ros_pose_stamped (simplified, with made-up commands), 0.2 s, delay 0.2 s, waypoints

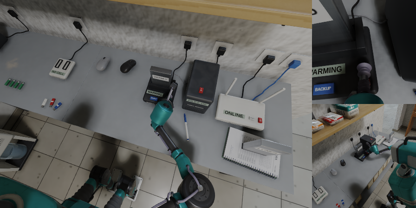R 600 -249 53, 71 1 -71, 6 -100 5, 40. Camera 300 -317 725, 34 17 -93, 29 -95 -7
pose: {position: {x: 0.6002, y: -0.2491, z: 0.0526}, orientation: {x: 0.924, y: 0.038, z: 0.381, w: 0.012}}
gripper: {position: 0.0400}

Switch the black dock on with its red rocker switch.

pose: {position: {x: 0.5362, y: -0.2491, z: 0.1273}, orientation: {x: 0.922, y: 0.037, z: 0.386, w: 0.008}}
